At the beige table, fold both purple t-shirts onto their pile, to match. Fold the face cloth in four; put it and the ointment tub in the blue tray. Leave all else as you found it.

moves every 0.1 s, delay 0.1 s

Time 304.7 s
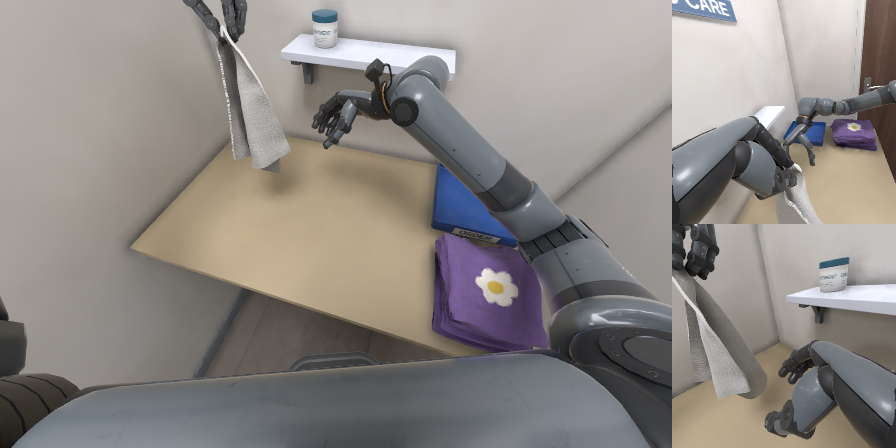C554 R495578372433571478469500595052t517512624i527580625m506581625r484581621e595583302 L458531371529590466409514461001t517466624i524450625m506449623r487452621e409521299 E496555

hold
hold
hold
hold
hold
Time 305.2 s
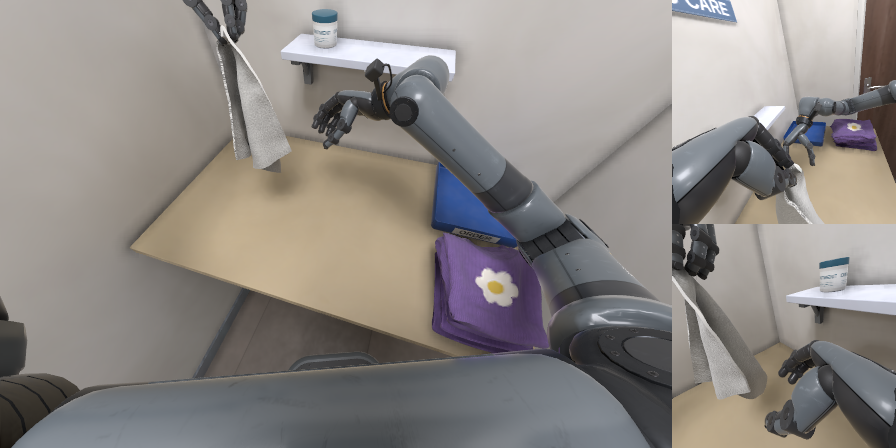C554 R495578372433571478469500595052t517512624i527580625m506581625r484581621e595583302 L458531371529590466409514461001t517466624i524450625m506449623r487452621e409521299 E496555

hold
hold
hold
hold
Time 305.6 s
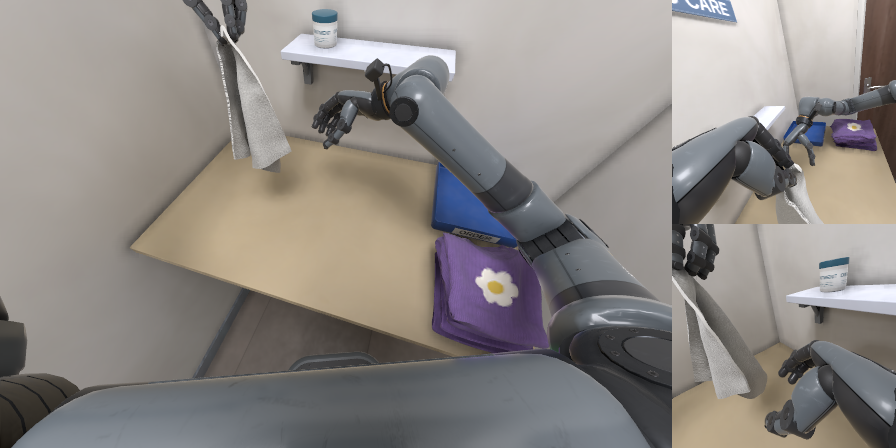C554 R495578372433571478469500595052t517512624i527580625m506581625r484581621e595583302 L458531371529590466409514461001t517466624i524450625m506449623r487452621e409521299 E496555

hold
hold
hold
hold
hold
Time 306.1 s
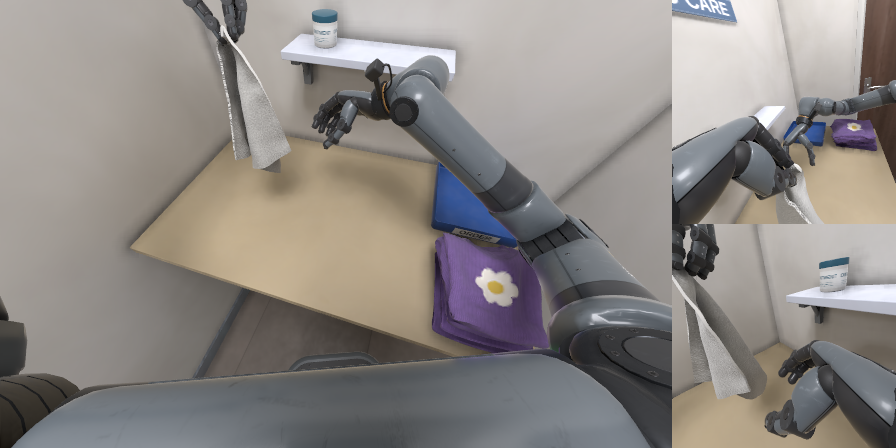C554 R495578372433571478469500595052t517512624i527580625m506581625r484581621e595583302 L458531371529590466409514461001t517466624i524450625m506449623r487452621e409521299 E496555

hold
hold
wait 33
Re503495501
Re512483502
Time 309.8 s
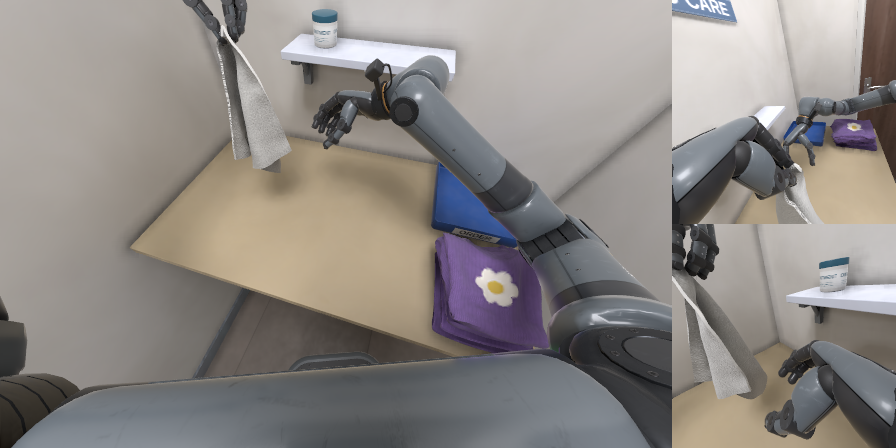C554 R495578372433571478469500595052t517512624i527580625m506581625r484581621e595583302 L458531371529590466409514461000t517466624i524449625m506449623r487452621e409521299 E496555

Re518471503
R500500500e519465502
Re516464502
R500500499e514463501
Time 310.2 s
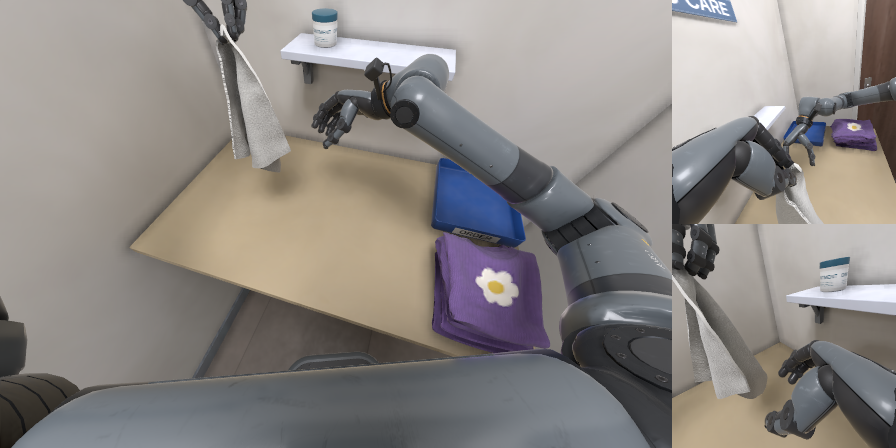C554 R495578372433571478469500595052t517512624i527580625m506581625r484581621e603569303 L458531371529590466409514461000t517466624i524449625m506449623r487452621e409521299 E496555

Re511464501
Re507474500
hold
hold
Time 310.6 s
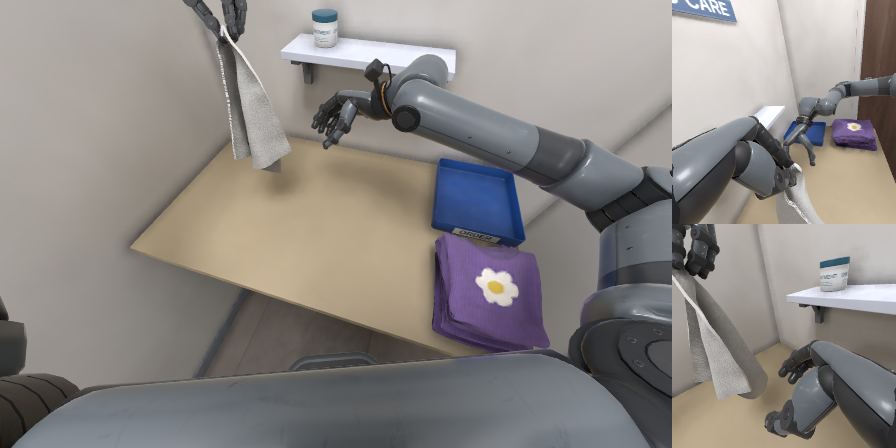C554 R495578372433571478469500595052t517512624i527580625m506581625r484581621e606559303 L458531371529590466409514461000t517466624i524449625m506449623r487452621e409521299 E496555

hold
R500500500
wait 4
R496501500500499500500
R491501500500498499500
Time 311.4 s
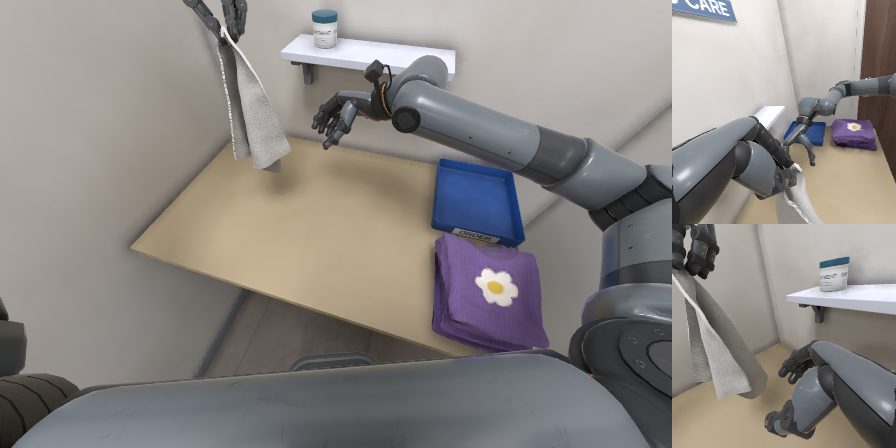C554 R495578372433571478469500595052t517512624i527580625m506581625r484581621e606559304 L458531371529590466409514461000t517466624i524449625m506449623r487452621e409521299 E496555

R486502500500496499500
R482504500500496499500
R478505499500495499500
R476505497501494498500
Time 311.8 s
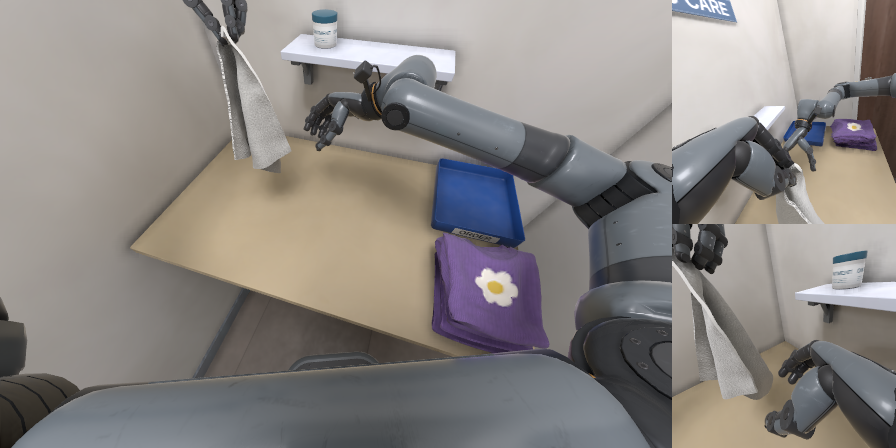C554 R489579372435572474463500593052t517512624i527580625m506581625r484581621e600560308 L458531371529590466409514461000t517466624i524449625m506449623r487452621e409521299 E496555

R475504495501496498500e484499512
R476504493501498499500
R478504492501498499500
R482504491
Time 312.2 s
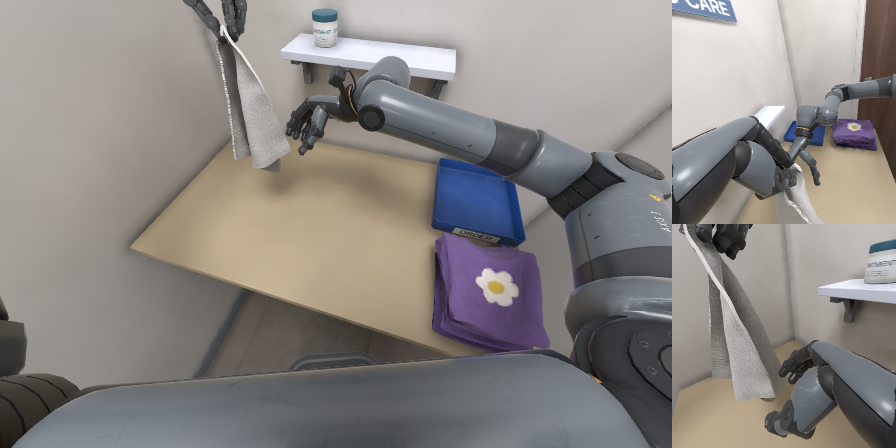C555 R478581369439574471458500591052t517512624i527580625m506581625r484581621e594560313 L458531371529590466409514461001t517466624i524449625m506449623r487452621e409521299 E496555

R487502493
R491501494
R495500496
hold
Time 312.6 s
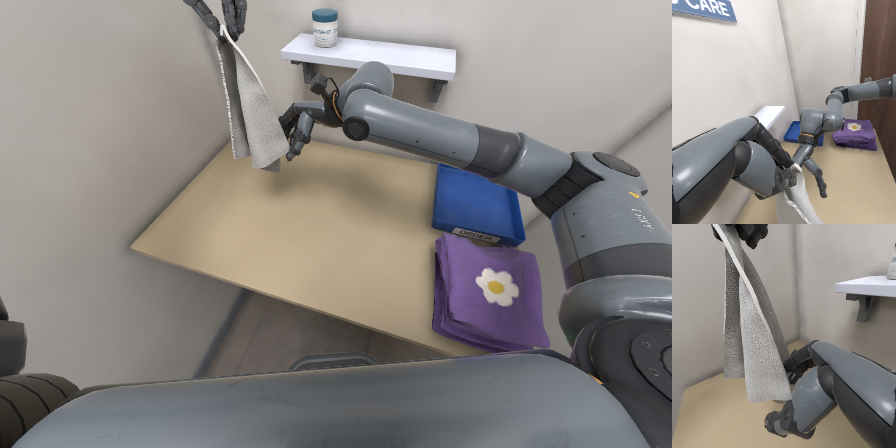C554 R473582366439574471457500590052t517512624i527580625m506581625r484581621e591561314 L458531371529590466409514461001t517466624i524449625m506449623r487452621e409521299 E496555

R500500500
hold
hold
hold
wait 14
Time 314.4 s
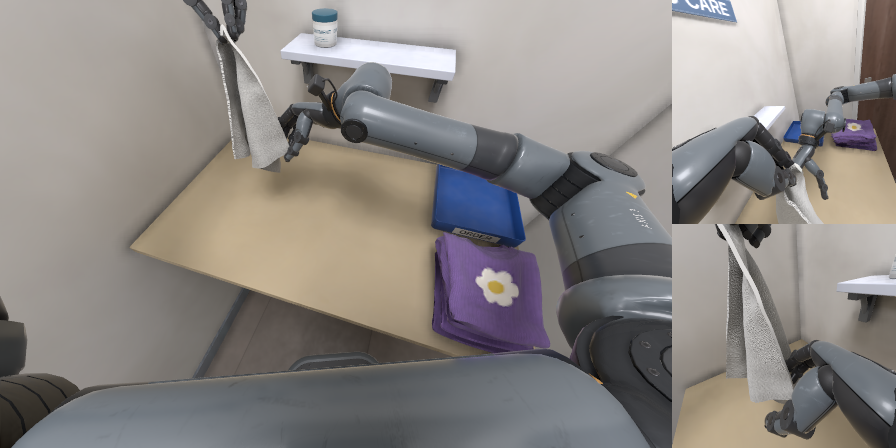C554 R473582366439574471457500590052t517512624i527580625m506581625r484581621e591561314 L458531371529590466409514461001t517466624i524449625m506449623r487452621e409521299 E496555

hold
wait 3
Rt500505500i500496500m500496500r500496500
Rt500507500i500495500m500495500r500495500
Ri500495500m500495500r500495500
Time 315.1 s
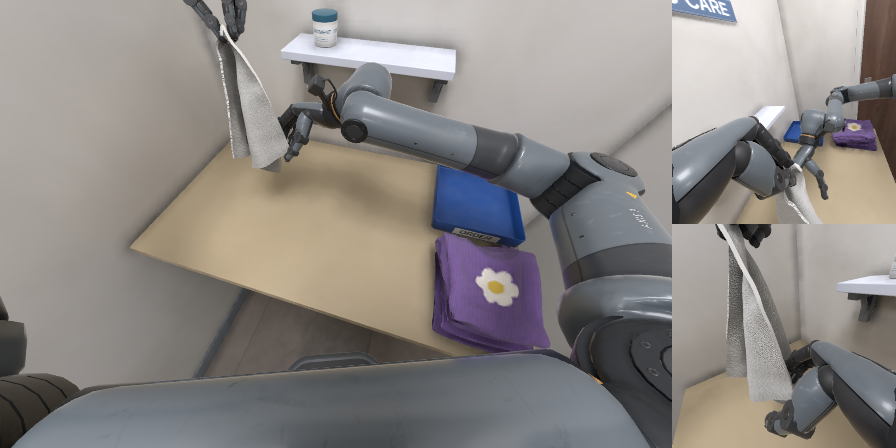C554 R473582366439574471457500590047t517515624i526578625m506579625r485579621e591561314 L458531371529590466409514461000t517466624i524449625m506449623r487452621e409521299 E496555

Rt500504500i500495500m500495500r500495500
Rt500504500i500495500m500495500r500495500
Ri500495500m500495500r500495500
Rt500504500i500495500m500495500r500495500
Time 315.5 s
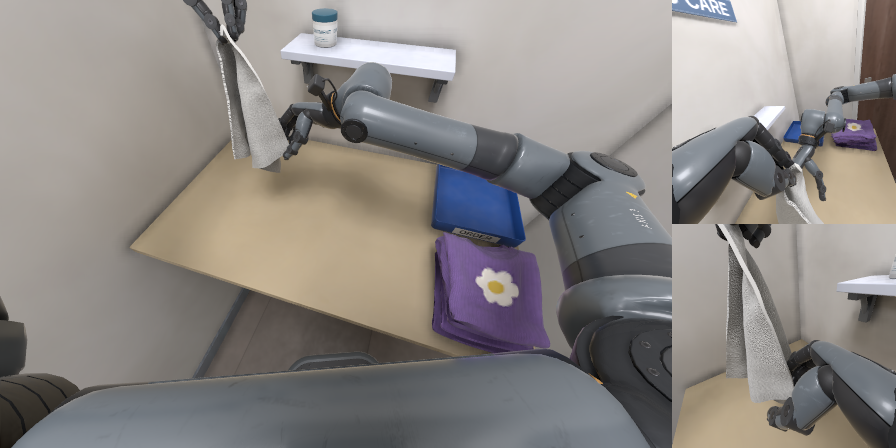C554 R473582366439574471457500590035t517521624i526572625m506572625r485572621e591561314 L458531371529590466409514461000t517466624i524449625m506449623r487452621e409521299 E496555

Rt500504500i500495500m500495500r500495500
Rt500504500i500495500m500495500r500495500
Rt499504500i500495500m500495500r500495500
Rt499504500i499495500m500495500r500495500
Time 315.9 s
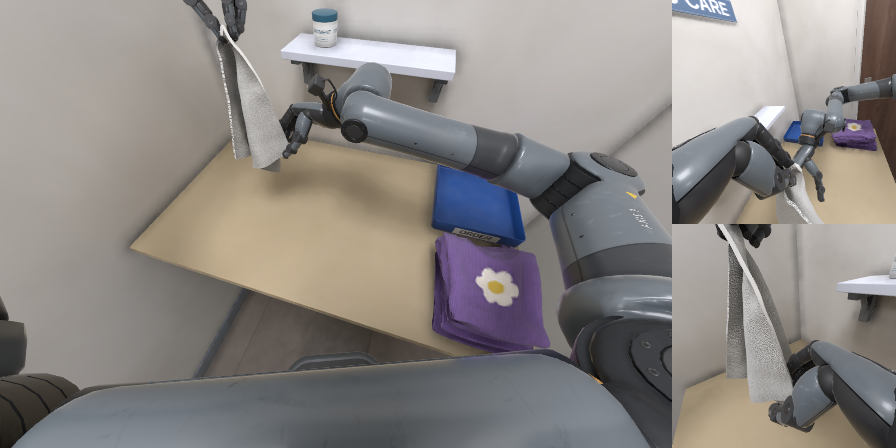C554 R473582366439574471457500590024t517525624i525566625m506566625r486566621e591561314 L458531371529590466409514461000t517466624i524449625m506449623r487452621e409521299 E496555

Rt500504500i499495500m500495500r500495500
Rt500505500i499494500m500495500r500495500
Rt500505500i499494500m500495500r500495500
Rt500505500i499494500m500495500r500495500
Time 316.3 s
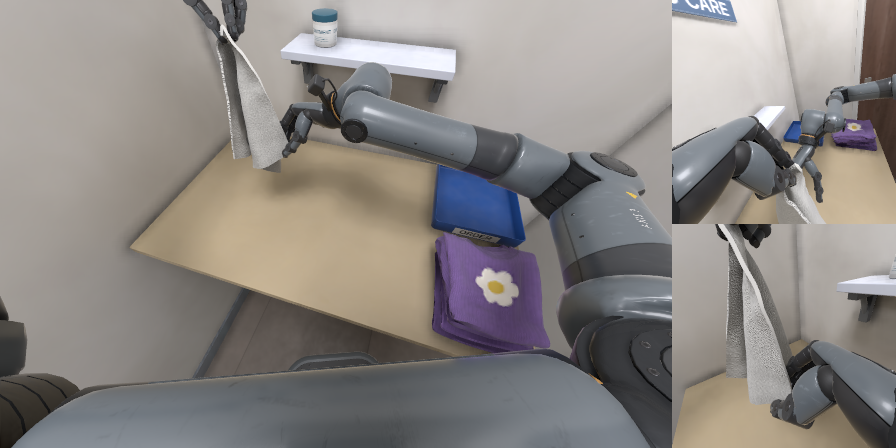C554 R473582366439574471457500590014t517530624i525560625m506560625r486560621e591561314 L458531371529590466409514461000t517466624i524449625m506449623r487452621e409521299 E496555

Rt500505500i499494500m500495500r500495500
Rt500505500i499494500m500495500r500495500
Rt500505500i499493499m500495500r500495500
Rt500506500m500494500r500495500
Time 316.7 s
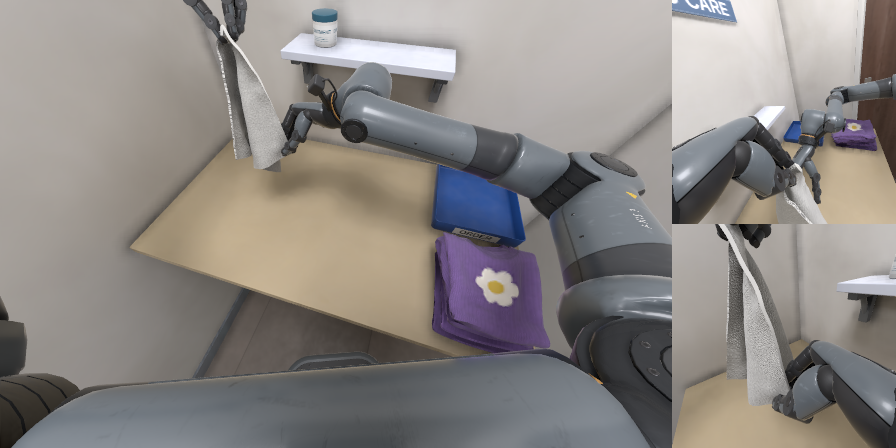C554 R473582366439574471457500590002t517535624i524553626m506554625r487553621e591561314 L458531371529590466409514461000t517466624i524449625m506449623r487452621e409521299 E496555

Rt500508499m500494499r500495500
Rt502515495i499491496m500495497
Rt504531487i498482492m500490494
Rt506542477i498474486m500486491
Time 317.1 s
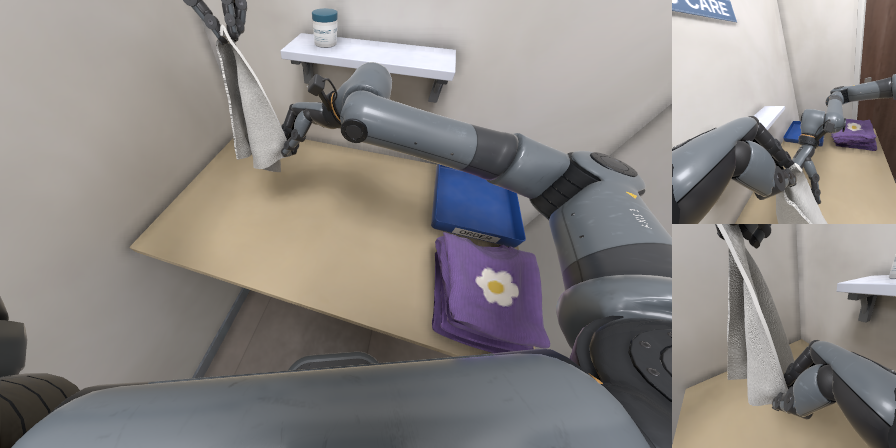C554 R473582366439574471457500590000t516536625i524552625m506552626r487548621e591561314 L458531371529590466409514461000t517466624i524449625m506449623r487452621e409521299 E496555

Rt507543476i498473486m500485492
hold
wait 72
R503498499501500498500 L500501499
R506496498502501497500 L500502497501501500500
